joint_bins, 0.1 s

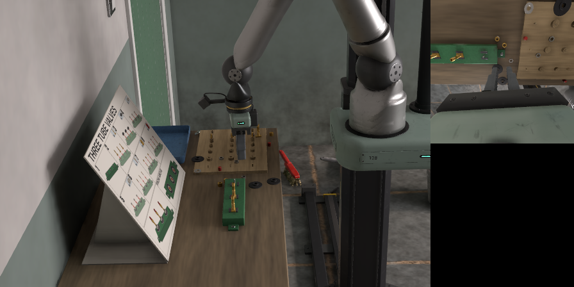R joints 49 23 -30 132 24 30 -13, 133 -358 89, 0 0 -100, -99 -10 0, 18. Torso joints 521. Base. Camera 1795 -294 893, -90 -7 -42, -5 100 -6

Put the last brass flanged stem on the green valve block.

136 126 124 133 132 126 128 42 128 128 128 128
